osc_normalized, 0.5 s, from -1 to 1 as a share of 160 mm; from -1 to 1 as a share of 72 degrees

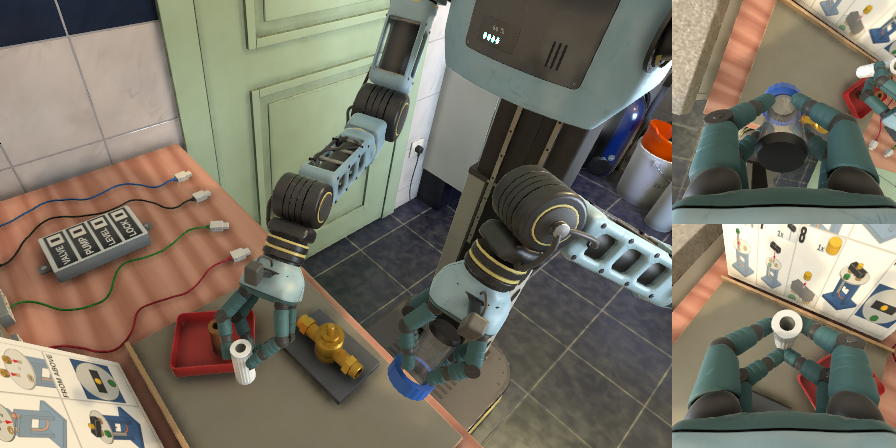R 620 6 149, 67 32 -67, 44 -90 0, 18, tips 19 -15 130, 19 20 131, -19 5 126, -19 -5 126. L 480 181 221, 42 -6 -91, 36 -91 23, 15, tips 19 15 131, 19 -17 130, -19 -19 130, -19 17 130. Base. Camera 763 298 688, -51 -52 -68, -75 66 7

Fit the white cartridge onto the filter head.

[-0.660, 0.019, 0.042, 0.000, -0.004, 0.047, 0.94, 0.000, 0.000, 0.000, 0.000, 0.000, 0.000, 0.000, 0.000, 0.000, 0.000, 0.000, 0.000, 0.000, 0.000, 0.000, 0.000, 0.000, 0.000, 1.00, 0.000, 0.000, 0.000, 0.000, 0.000, 0.000, 0.000, 0.000, 0.000, 0.000, 0.000, 0.000, 0.000, 0.000, 0.000]
